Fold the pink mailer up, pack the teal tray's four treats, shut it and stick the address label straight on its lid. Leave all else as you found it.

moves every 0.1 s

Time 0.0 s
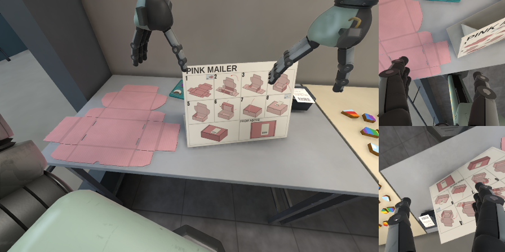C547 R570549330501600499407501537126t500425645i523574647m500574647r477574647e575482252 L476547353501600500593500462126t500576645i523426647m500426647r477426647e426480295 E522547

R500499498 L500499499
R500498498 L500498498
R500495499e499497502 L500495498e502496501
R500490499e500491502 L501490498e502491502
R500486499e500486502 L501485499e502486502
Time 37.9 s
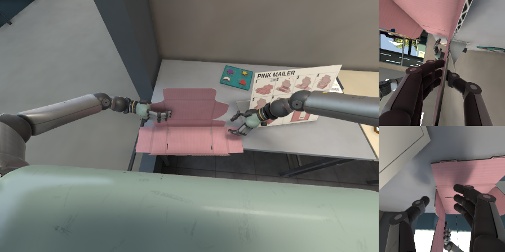C562 R553668336442581509495507400049t500465645i523532646m500532647r477532646e628560278 L470647342598518492506515599000t500510644i523497644m500496646r477494647e375585285 E504562

R464504518
R466502500
R478502485501501499500
R488501475502501498500
R494500471503502495500
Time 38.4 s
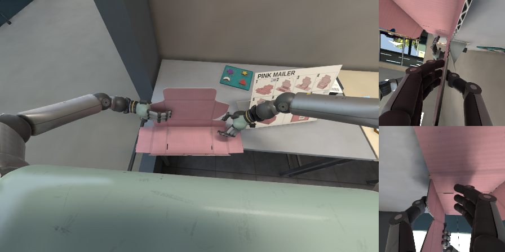C562 R540669332445583511494509401050t500465645i523533646m500533647r477533646e624563282 L471647342598518492506515599000t500510644i523497644m500496646r477494647e375585285 E504562

R492501470503502490500
R485502472503502485500e493497510
R478501479504502483500e482496524
R474501486504502482500
R473502491505502482500
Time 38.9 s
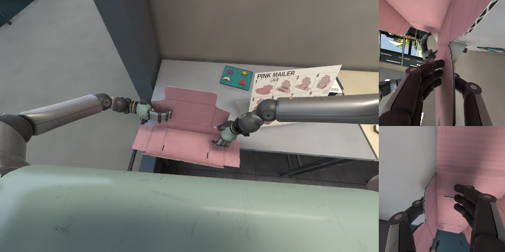C562 R532671320471594519494518402050t500465645i523533646m500533647r477533646e618563289 L470648342598519492505515599000t500511644i523496644m500496646r477495646e376585285 E504562

R472501496507501483500
R468499502508501484500
R465498508509500485500
R470500513509499489500
R470498517509498496500
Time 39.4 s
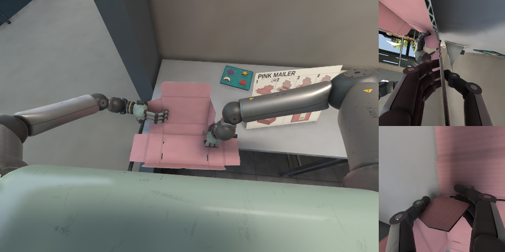C562 R523673323492594534493534406051t500467645i523532646m500535647r477533646e596567305 L466649342598521493503517598000t500510644i523492646m500496645r477500644e375584283 E504562

R473497518508497499500
R474495517506496499500 L521503492
R476493512504495499500t500497500m500495500
R479493504502494499500i500502501
R492491487496493499500t500496500i500503501
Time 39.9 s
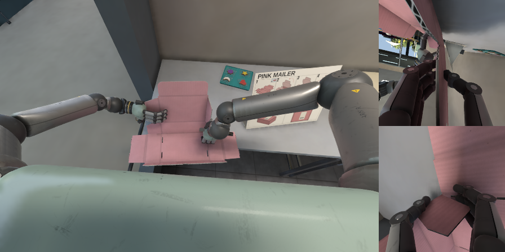C562 R520674327493592538492538408051t500467645i523531646m500535646r477533646e591569306 L466649342598520494503517599000t500510643i523491646m500495646r477499644e374584283 E504562

R503489473491493501500m500495500e510489498
R512490477491493506500m500494500e531487487
R518492488494493512500e548489472
R526493495496495515500i500499500
R535493497496496515500m500496500 Li500515493r500509495
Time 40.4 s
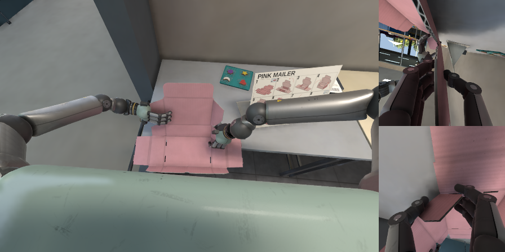C562 R529670319476594526492525403050t500464645i523533647m500531647r477533646e612564294 L471650340598520491505518598000t500510644i523490647m500495646r477500644e376585284 E504562

R545492497497497512500m500499500
R550489498498498509500t500501500m500502500
R552488498498499507500m500503500
R549489498498499507500
R531494498t500501500
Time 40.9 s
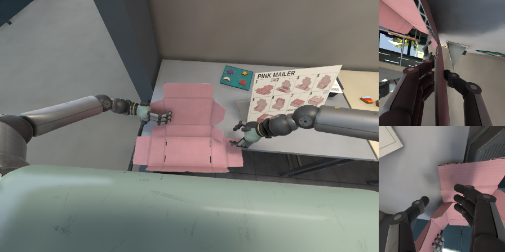C562 R556664318459589521491519402050t500464645i523533647m500532647r477533646e634557267 L470650341598520492505518598000t500510644i523490647m500495646r477499645e376585284 E504562

Rt500501500
hold
hold
hold
hold
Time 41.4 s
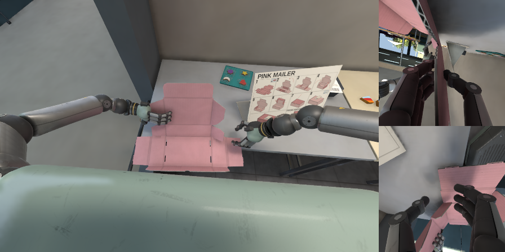C562 R556664318459589520492518402050t500465645i523533647m500532647r477533646e635557264 L470650340598520492505518598000t500510644i523490647m500495646r477499644e376586284 E504562

R502488498t500499500i500502500m500503500r500502500e502494497 L501499503
R502477499t500495500i500506500m500506500r500506500e504488494 L502500509499501500500
R496473498499500499500t500492500i500509500m500509500r500509500e501487500 L502500511
R489477497498501497500t500489500i500511500m500511500r500511500 L501500511499501501500
R479482496496501494500t500488500i500512500m500512500r500512500 L501500511499501501500
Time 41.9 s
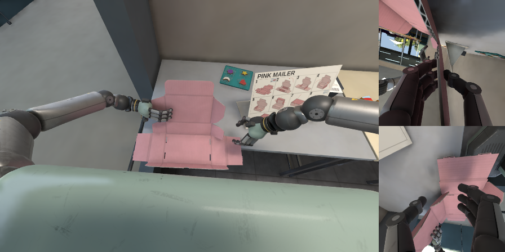C562 R554653317462590519491517402067t500457645i523542647m500542647r477542646e636552264 L471650346597520489506521598000t500510644i523490647m500495646r477499644e379586289 E504562

R471488495495501492500t500489500i500510500m500510500r500510500 L501499511499501500500
R467492495495501491500 L501500510498501500500
R466494495494501490500 L501500511498501500500
R466495495494501490500 L502500510499501500500
R466495495494501491500e453490550 L502499510499501500500
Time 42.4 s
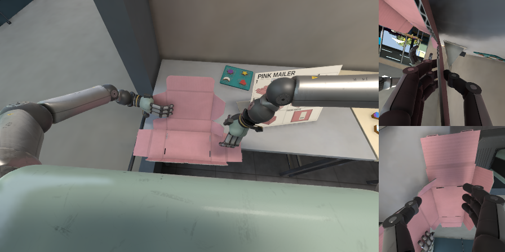C562 R536650314478597510492508401084t500448645i523550647m500550647r477550646e620548288 L472651351597520487508525597000t500510644i523490647m500495646r477499645e385586294 E504562

R464496497494501492500e449491546 L502499510499501500500
R463497499495500492500e446493541 L502500510499501500500
R462500502495500493500 L502499510499501500500
R462502506495500493500 L502499510498501500500
R462503508495500494500 L502498511
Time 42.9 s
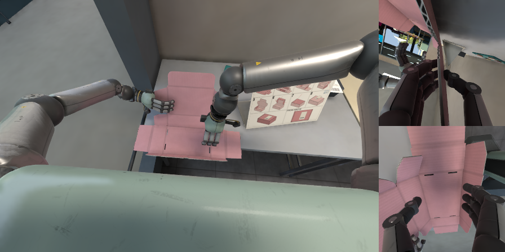C562 R516650316492600500492499400084t500448645i523550647m500550647r477550646e592545309 L473650357597519484510528595000t500510644i523490646m500495646r477499645e392585300 E504562

R461504509495500495500 L503500510499501500500
R462505510495500495500 L503501509498501500500
R465504509496500495500 L503500509
R479502505498500497500 L502500505
hold
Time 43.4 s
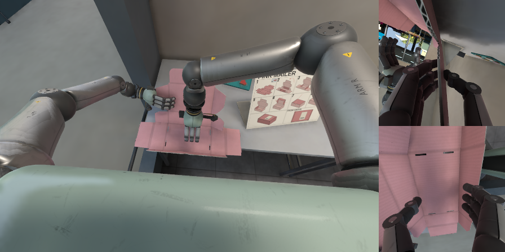C562 R500652320500600493492493401084t500448645i523550647m500550647r477550646e567548315 L474651362597518482512531594000t500510644i523490646m500495646r477499645e400585305 E504562

hold
R502499498
hold
L500499499
hold
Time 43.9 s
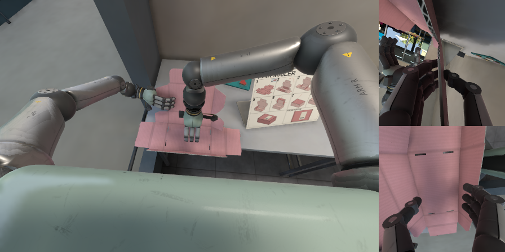C562 R500652320500600493492493401084t500448645i523550647m500550647r477550646e566548315 L474651362597518482511530595000t500510644i523491646m500495646r477499645e400585305 E504562

hold
hold
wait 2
R502499499
hold
L501499499500501501500
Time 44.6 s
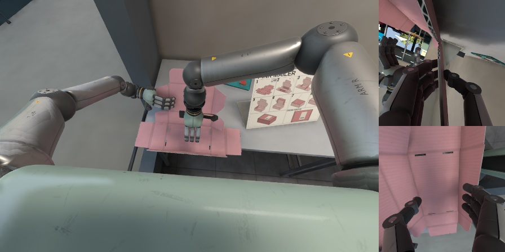C562 R501652320500600493492493401084t500448645i523550647m500550647r477550646e567548315 L474651362597518482511531595000t500510644i523491646m500495646r477499645e400585305 E504562

hold
hold
L501499498
R499508499499500500500
R496524499498500500500e490513500
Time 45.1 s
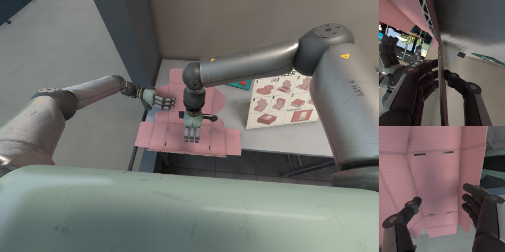C562 R500655320500600492492492401084t500448645i523550647m500550647r477550646e566549316 L474651362596519482512531594000t500510644i523491646m500495646r477499645e400585306 E504562

R495536499497500501500
R494540499497499501500
R496536499498500500500
R498529499499500500500
R500520499
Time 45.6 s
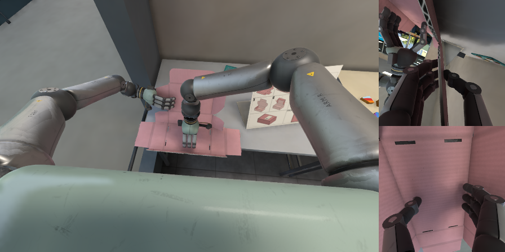C562 R498673319500599487493487401084t500448645i523550647m500550647r477550646e559561315 L474651362596519482512531594000t500510644i523491646m500495646r477499645e400585305 E504562

R501513499
R501510499
R502509499 Li500514494m500515493r500511495
R502510498 L501497495499498498500
R502510498 L500494487496494495500
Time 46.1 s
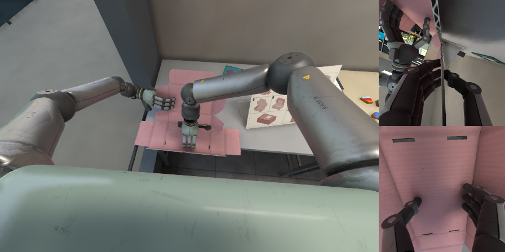C562 R497676321499600491492491401084t500449644i523550647m500550647r477550646e559563315 L474651362597518483511531594000t500510644i523492646m500495646r477498645e399585305 E504562

L499491481496494495500r500513494
L498490478501496497500i500510495r500515492
Rt500498501 L499490477507499500500t500475486i500507497r500517491
L499491477510501502500
Rt500497502 L500493477510502503500i500504499r500519490
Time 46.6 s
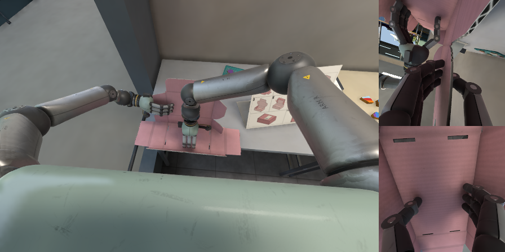C562 R497676321499600492492492401083t500450644i523550647m500550647r477550646e559563315 L473647350598516489507523597000t500511644i523497644m500496646r477494647e384587292 E504562

L500494477508501503500
L501497481505501503500t500474485i500501499m500513493r500520489
Rt500495502 L502500489
Rt500493501 L503503496
L503505498
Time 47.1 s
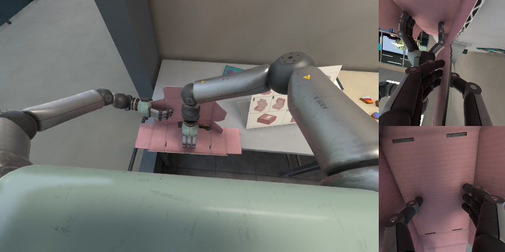C562 R497676321499600492492492401081t500451645i523550647m500550647r477550646e559563316 L472647344597520490507515599000t500511644i523497644m500496646r477494646e379585288 E504562

Rt500492501 L502508497
Rt500491501 L502510496i500501500
L501511496
Rt500491500 L501511497
R502510499t500490500 Li500509495r500515493
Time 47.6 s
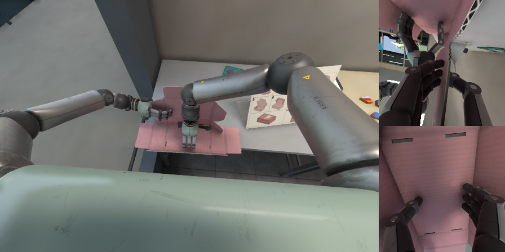C562 R497676321499600492492492401082t500450646i523550647m500550647r477550646e559564316 L472648345598519489508514599000t500510644i523496645m500496646r477494646e379586289 E504562

hold
Rt500490499
Rt500490499
Rt500490499
hold
Rt500490500
L501511495498500502500
Rt500489500 L500512492500500502500
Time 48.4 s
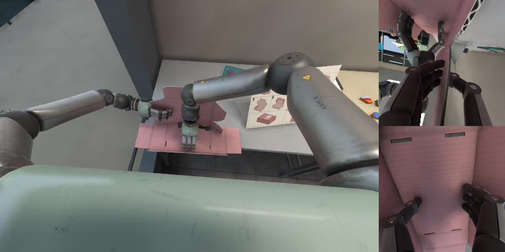C562 R497676321499600492492492401084t500449645i523550647m500550647r477550646e559564316 L472647345598518489508514599000t500510644i523497644m500496646r477493646e379586289 E504562

R502508501 L499512491501500502500
R503505501495499500500
R503502501495498500500 L500512495497499503500
R502499502495498500500
R502499502496498500500
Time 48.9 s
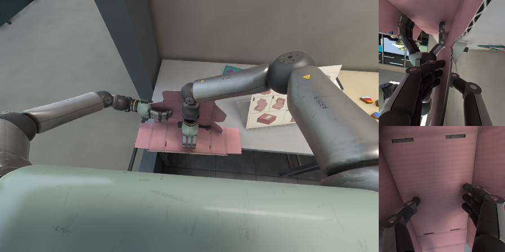C562 R497675321500599490494490401089t500443645i523550647m500550647r477550646e559563316 L472647343598518490508510599000t500510644i523498643m500495646r477492647e378585287 E504562

R502499500
Rt500498499
Rt500500499
Rt500502500
Rt500504500
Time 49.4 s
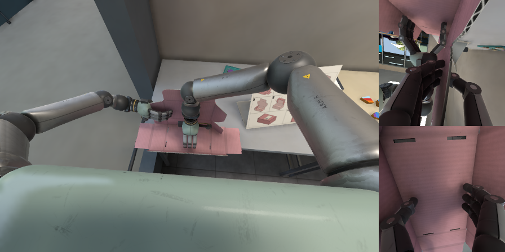C562 R498675320500599488496488401092t500440644i523550647m500550647r477550646e559563315 L472647343598519490508511599000t500510644i523498643m500496646r477493647e378585286 E504562

Rt500505500
Rt500507500
Rt500507501
Rt500506501
hold
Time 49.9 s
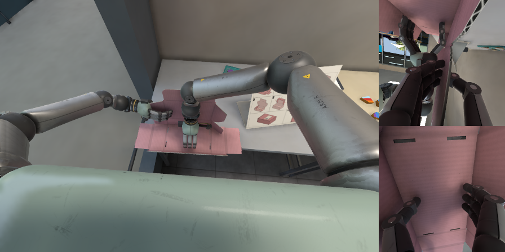C562 R498675320500599488495488401086t500446645i523550647m500550647r477550646e559563315 L472647343598519490508511599000t500510644i523498643m500496646r477493647e378585286 E504562

R500501500t500504500
hold
Rt500503500
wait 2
Rt500501500 L499515496496500503500
L499517497495500503500
L498517497495500503500
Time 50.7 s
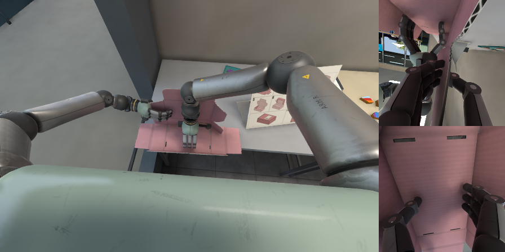C562 R497675321500599488495488401084t500449645i523550647m500550647r477550646e558563316 L472648344598518489509512599000t500510644i523498644m500495646r477492647e378586288 E504562

hold
hold
Rt500500501
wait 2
R503483498506500501500t500503500i500497500m500497500r500496500
R507466497513500502500t500507500i500494500m500493500r500492500
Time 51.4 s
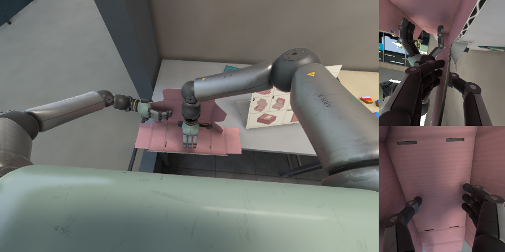C562 R498673320499600491496491400083t500449645i523550647m500550647r477550646e560561316 L472648344598518489509513599000t500510644i523497644m500495646r477492647e379586288 E504562

R512458496516501503500t500510499i500491499m500490500r500489500e527469501
R516461495517501503500t500510500i500489500m500488500r500488500e525470499
R522467496517501503500i500488500m500488500r500489500
R529473497518501504500t500505500i500495500m500495500r500495500
R533477498518502505500t500504500i500495500m500495500r500496500
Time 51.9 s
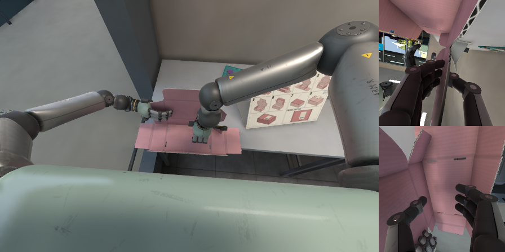C562 R510652319492596527493527404057t500460645i523536647m500535647r477535646e576547315 L472648344598518489509513599000t500510644i523497644m500495646r477492647e379586288 E504562

R534479498517502506500t500505500i500497500m500498500
R535480498517502506500t500501500i500499500m500499500r500499500
R534480498517502506500t500507499i500496500m500496500r500496500
R532485501512502504500t500502500i500499500m500499500r500499500e542496479
R528492506507501502500t500505499i500497500m500498500r500498500
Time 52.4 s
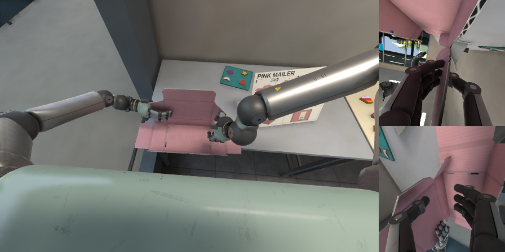C562 R527642320485584552485550415049t500465645i523533647m500532647r477532646e599544306 L471648344598518489509513599000t500510644i523497644m500495646r477492647e378586288 E504562

R522497511t500500501i500501500m500501500r500501500
R518500514t500499500
R515500518t500499500i500501500
R512500519
R508500518t500499500
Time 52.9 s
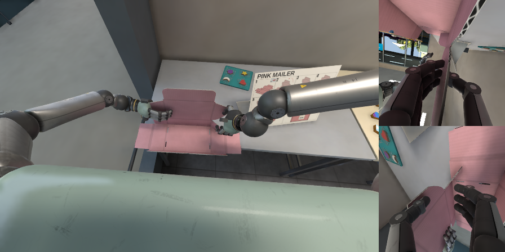C562 R535642329485583553485552416049t500467645i523533647m500533647r477533646e614544295 L471648344598518489509513599000t500510644i523497644m500495646r477492647e378586288 E504562

R504499516
R500499510t500498500
R497500502
R493500486e492499507
R493501474t500498500e492501506
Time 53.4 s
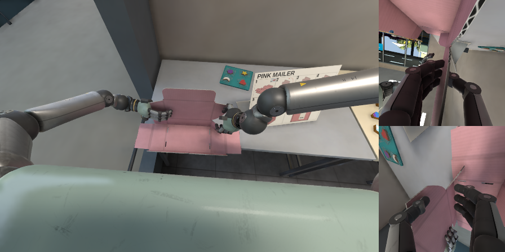C562 R535642330484583553485551416050t500466645i523533647m500533647r477533646e613544295 L471648344598518489509513599000t500509644i523497644m500495646r477492647e378586288 E504562

R502505476496499504500t500499500e516508484
R514510483492497509500e543517454 L498516495497499503500
R525514488490496512500e554522436
R529514492489495514500e545515435
R530515494488495515500t500501500e532507444
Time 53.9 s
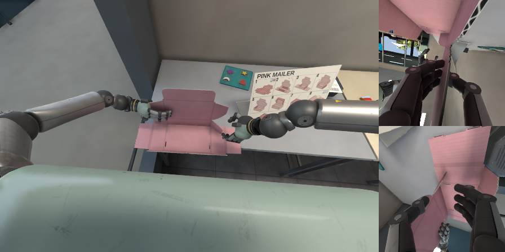C562 R543648320466586538483534408050t500465645i523533647m500533647r477533646e631551274 L471648344598518489508513599000t500509644i523497644m500495646r477492647e378586288 E504562

R527513495489495514500e521503457
R516508497493497509500
R505503499
hold
hold
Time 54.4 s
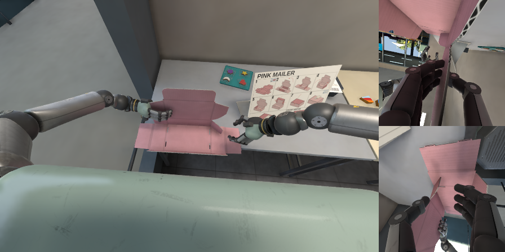C562 R550651319456585529483524404050t500465645i523533647m500533647r477533646e637552262 L471648344598518489509513599000t500509644i523497644m500495646r477492647e378586288 E504562

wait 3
R499499501
hold
R499500500
hold
hold
R496521510495497504500
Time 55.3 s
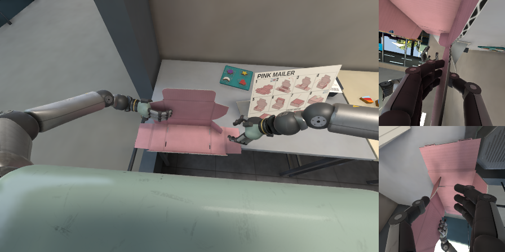C562 R549651319456585529483524404050t500466645i523533647m500533647r477533646e637552263 L471648344598518489509513599000t500509644i523497644m500495646r477492647e378586288 E504562

R491540520490494508500
R484542522491494507500
R477534516494496503500
R474521501498499495500e478509531
R474508488501502487500e480501527
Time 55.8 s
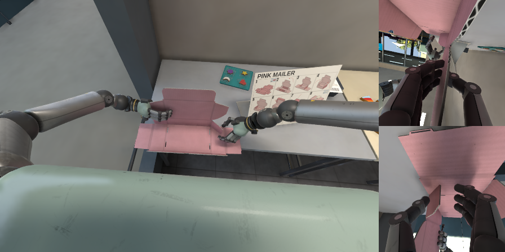C562 R541669326448584515489510401050t500466645i523533647m500533647r477533646e625560281 L471648344598518489509513599000t500509644i523497644m500495646r477492647e378586288 E504562

R474501484503502483500e476498530
R473500487504502482500
R472501492505502481500
R471501497506502481500
R471502502507501483500t500499501
